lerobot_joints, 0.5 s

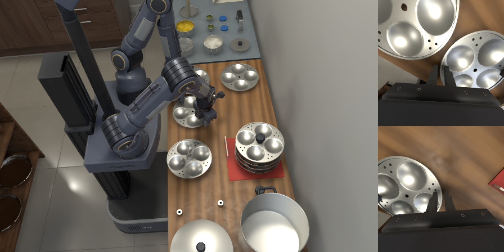R joints -25 53 3 109 -32 32 22, 382 0 24, -3 5 -100, 57 -82 -6, 16. L joints -30 40 -26 143 -27 1 70, 275 156 24, 4 -5 -100, 57 -82 6, 16. Torso joints 547. Base. Camera 364 -916 1276, -4 58 -81, 100 -4 -7
{"right_j1.pos": -25.1, "right_j2.pos": 53.1, "right_j3.pos": 2.5, "right_j4.pos": 108.7, "right_j5.pos": -32.3, "right_j6.pos": 31.8, "right_j7.pos": 21.8, "right_grip.pos": 15, "left_j1.pos": -30.1, "left_j2.pos": 40.1, "left_j3.pos": -26.4, "left_j4.pos": 142.6, "left_j5.pos": -26.9, "left_j6.pos": 1.1, "left_j7.pos": 70.4, "left_grip.pos": 14, "t1.pos": 547.2, "forward.pos": 0.0, "left.pos": 0.0, "turn_left.pos": 0.0}

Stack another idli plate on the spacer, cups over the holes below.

{"right_j1.pos": -25.1, "right_j2.pos": 53.2, "right_j3.pos": 2.5, "right_j4.pos": 108.7, "right_j5.pos": -32.2, "right_j6.pos": 31.9, "right_j7.pos": 21.8, "right_grip.pos": 0, "left_j1.pos": -29.8, "left_j2.pos": 40.3, "left_j3.pos": -26.3, "left_j4.pos": 142.5, "left_j5.pos": -27.0, "left_j6.pos": 0.8, "left_j7.pos": 70.3, "left_grip.pos": 2, "t1.pos": 546.5, "forward.pos": -0.2, "left.pos": -0.1, "turn_left.pos": 0.0}
